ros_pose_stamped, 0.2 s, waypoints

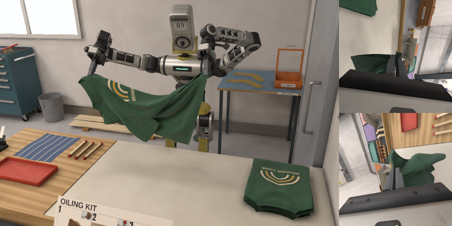R 552 -349 1318, 64 -11 -76, -77 -9 -63, 3. L 542 239 1348, 64 11 -76, 76 -18 62, 6. Base. Camera 1806 499 1729, -86 -30 -40, -31 95 -4
right_pose: {position: {x: 0.5523, y: -0.3493, z: 1.3185}, orientation: {x: -0.678, y: 0.648, z: -0.287, w: 0.193}}
right_gripper: {position: 0.0030}
left_pose: {position: {x: 0.5421, y: 0.2393, z: 1.3478}, orientation: {x: 0.708, y: 0.615, z: 0.296, w: 0.182}}
left_gripper: {position: 0.0057}
base: {forward: 0.0000, left: 0.0000, turn_left: 0.000}

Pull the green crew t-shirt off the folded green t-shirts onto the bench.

right_pose: {position: {x: 0.5520, y: -0.3492, z: 1.3189}, orientation: {x: -0.681, y: 0.647, z: -0.285, w: 0.192}}
right_gripper: {position: 0.0000}
left_pose: {position: {x: 0.5421, y: 0.2392, z: 1.3480}, orientation: {x: 0.712, y: 0.611, z: 0.295, w: 0.180}}
left_gripper: {position: 0.0072}
base: {forward: 0.0470, left: 0.0000, turn_left: 0.000}
